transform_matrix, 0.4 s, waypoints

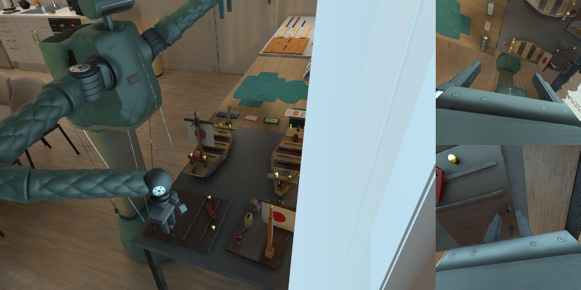R 558 -511 82, 0 1 -100, 3 -100 -1, 32. L 524 195 623, 0 0 -100, 14 -99 0, 110. Camera 1042 -1044 907, -36 73 -58, 92 39 -8
right matrix: 1.000 0.029 -0.002 0.558 0.029 -1.000 0.006 -0.511 -0.002 -0.006 -1.000 0.082; gripper: 0.032
left matrix: 0.991 0.137 -0.003 0.524 0.137 -0.991 0.003 0.195 -0.002 -0.003 -1.000 0.623; gripper: 0.110

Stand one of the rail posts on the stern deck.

right matrix: 1.000 0.020 -0.003 0.558 0.020 -1.000 -0.003 -0.507 -0.003 0.003 -1.000 0.038
left matrix: 0.991 0.137 -0.002 0.523 0.137 -0.991 0.003 0.195 -0.002 -0.003 -1.000 0.623
